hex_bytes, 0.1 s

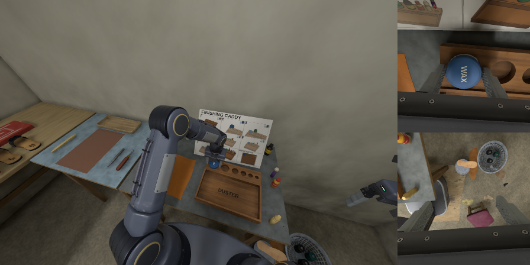R 552 463 139, 0 100 0, 96 0 -27, 110. L 90 678 444, 0 100 0, 94 0 -33, 64. Base. Camera 723, 0 69 72, 100 0 0

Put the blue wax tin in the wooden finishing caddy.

800800800800800800000800800800800800800551800800800
